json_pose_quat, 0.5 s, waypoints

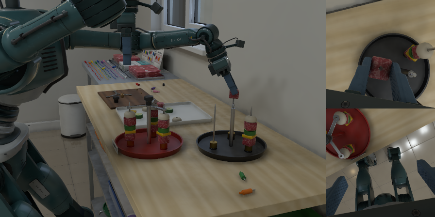R 346 -69 333, 0 0 -100, 0 -100 0, 110. L 702 108 189, 45 -12 -88, -26 -97 0, 30. Base. Camera 369 -1086 499, 7 95 -30, 100 -7 0
{"right": {"position": [0.346, -0.069, 0.333], "rotation": [0.000, -1.000, 0.000, 0.000], "gripper": 0.110}, "left": {"position": [0.702, 0.108, 0.189], "rotation": [0.032, 0.962, -0.127, 0.238], "gripper": 0.030}, "base": [0.000, 0.000, 0.000]}

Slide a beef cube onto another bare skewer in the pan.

{"left": {"position": [0.702, 0.107, 0.116], "rotation": [0.032, 0.962, -0.127, 0.239], "gripper": 0.027}}
